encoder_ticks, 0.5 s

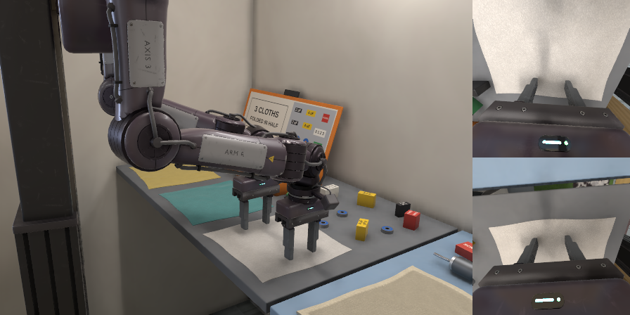R joints -6 6 -11 86 -21 -78 -70, 394 -164 822, 0 0 -100, -98 -21 0, 55. L joints -4 -6 -37 78 32 -77 108, 356 1 822, -1 0 -100, -98 -21 1, 55. Torso joints 912. Base. Camera -25 -894 1278, 33 90 -29, 94 -34 1
1976,2115,1922,3028,1813,1164,1247,55,2005,1978,1629,2935,2413,1174,3273,55,912,0,0,2048

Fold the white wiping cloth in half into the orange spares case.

1978,2117,1919,3022,1815,1169,1247,55,2005,1973,1635,2925,2408,1183,3273,55,912,0,0,2048
